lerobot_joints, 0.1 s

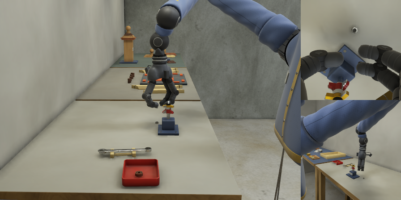R joints 129 32 -123 124 -64 21 -48, 620 -138 81, -1 0 -100, -70 -72 1, 21, tips 0 -23 158, 15 21 160, -15 20 160. Torso joints 563. Base. Camera 448 1229 440, 15 -96 -23, -99 -15 -1
{"j1.pos": 128.8, "j2.pos": 32.2, "j3.pos": -123.0, "j4.pos": 124.5, "j5.pos": -63.7, "j6.pos": 21.3, "j7.pos": -48.1, "grip.pos": 14, "thumb_x.pos": 0.0, "thumb_y.pos": -22.9, "thumb_z.pos": 158.2, "index_x.pos": 15.2, "index_y.pos": 20.6, "index_z.pos": 160.2, "middle_x.pos": -15.2, "middle_y.pos": 20.2, "middle_z.pos": 159.6, "t1.pos": 563.1, "forward.pos": 0.0, "left.pos": 0.0, "turn_left.pos": 0.0}

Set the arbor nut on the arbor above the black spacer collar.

{"j1.pos": 126.3, "j2.pos": 33.3, "j3.pos": -125.7, "j4.pos": 124.1, "j5.pos": -62.6, "j6.pos": 17.1, "j7.pos": -61.8, "grip.pos": 14, "thumb_x.pos": 0.0, "thumb_y.pos": -22.8, "thumb_z.pos": 158.3, "index_x.pos": 15.2, "index_y.pos": 20.7, "index_z.pos": 160.5, "middle_x.pos": -15.2, "middle_y.pos": 21.0, "middle_z.pos": 160.3, "t1.pos": 563.2, "forward.pos": -0.1, "left.pos": -0.1, "turn_left.pos": 0.0}
